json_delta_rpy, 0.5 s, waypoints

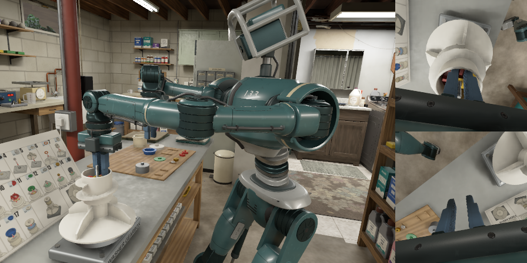R 378 -155 287, 0 0 -100, 85 53 0, 20. L 548 -35 211, -1 0 -100, -80 61 1, 11. Base. Camera 580 703 507, -40 -89 -22, -92 40 5

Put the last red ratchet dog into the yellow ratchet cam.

{"right": {"position": {"x": 0.1, "y": 0.0, "z": 0.3}}, "left": {"position": {"x": -0.2, "y": -0.1, "z": 12.1}, "grip": 0.12}, "base": {"forward": -0.1, "left": -0.1, "turn_left": 0.0}}
